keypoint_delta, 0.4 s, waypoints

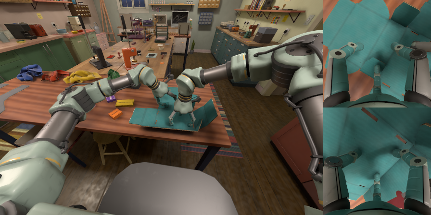R 103 451 384, 0 100 -1, -8 -1 -100, 80, tips 0 -48 147, 42 24 147, -42 24 147. L 53 410 521, 57 78 25, 70 -31 -64, 73, tips 0 44 147, 38 -22 147, -40 -23 147. Base. Camera 468, 0 68 73, 100 0 0

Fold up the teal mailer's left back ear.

R500517498501500507500501498t500500501i496502501m491501501 L453441508496504501502501495t500500499i501499500m501499500 B500500500
